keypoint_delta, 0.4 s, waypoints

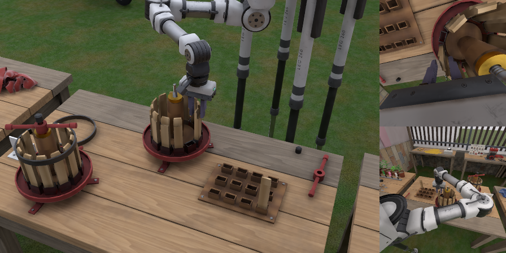R 20 827 1123, 0 100 -1, -92 0 39, 28. Base. Camera 1016, 0 62 78, 100 1 0

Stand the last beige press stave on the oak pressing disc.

R514464479503500505499500495 B500500500
